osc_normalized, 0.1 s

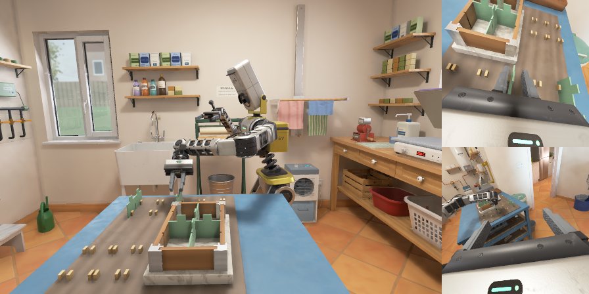R 328 -182 323, 57 81 -17, 82 -57 0, 110. L 479 481 104, 11 80 -59, 99 -13 0, 26. Base. Camera 415 1352 403, -12 -98 -17, -99 12 -2

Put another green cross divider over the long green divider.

[0.000, 0.000, 0.000, 0.000, 0.000, 0.000, -1.00, 0.001, 0.013, -0.038, 0.000, 0.000, 0.000, 0.53, 0.000, 0.000, 0.000]
